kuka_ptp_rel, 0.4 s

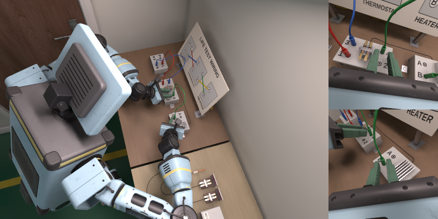R joints 121 66 -108 131 -143 32 54, 513 -172 83, 64 53 -55, 64 -76 1, 17. L joints 116 16 -100 106 -151 72 88, 587 -32 82, 79 -23 -57, -28 -96 -1, 21. Torso joints 390. Base. Camera 152 -481 1169, 30 32 -90, 79 -61 4

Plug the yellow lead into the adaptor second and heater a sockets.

R: PTP_REL {A1 14.45, A2 11.13, A3 -10.89, A4 -0.49, A5 24.77, A6 -9.93, A7 -32.93}
L: PTP_REL {A1 5.30, A2 10.84, A3 0.21, A4 11.34, A5 9.04, A6 -2.62, A7 -7.70}
